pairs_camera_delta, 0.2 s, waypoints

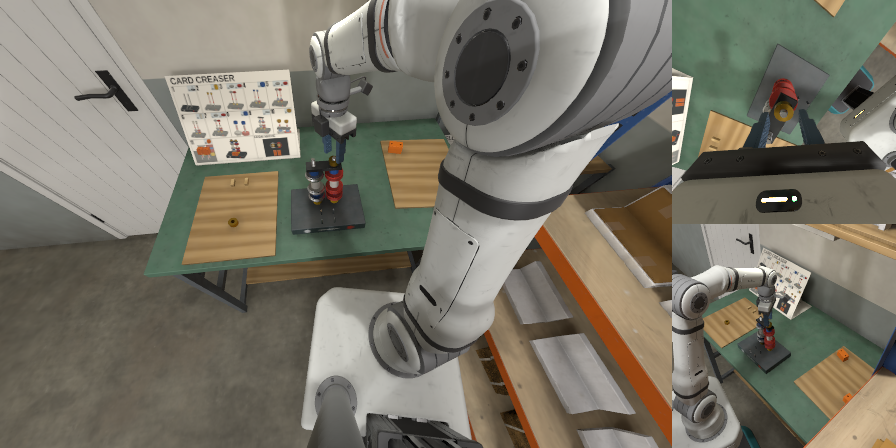R -6 -189 598, 0 53 85, 63 66 -42, 42. Base. Camera 646, 0 -53 -85

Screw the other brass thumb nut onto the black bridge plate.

position x=-8 y=-13 z=-26 rotation rx=+0.0 ry=-0.5 rz=-0.9 | base forward=+0 left=+0 turn_left=+0.0
